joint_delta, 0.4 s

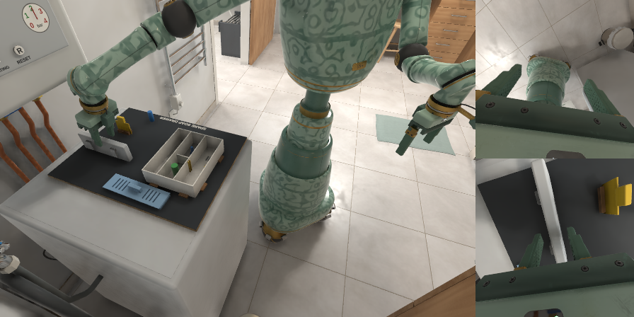R joints 137 124 -130 38 86 -78 89, -58 -813 89, -15 -15 -98, -67 74 -1, 44. L joints 28 -7 -35 85 65 -142 93, 411 17 110, 0 0 -100, 0 -100 0, 110. Torso joints 485. Base. Camera 671 -696 608, -63 31 -71, 44 90 0

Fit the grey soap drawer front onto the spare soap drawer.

R553506512467449500477500
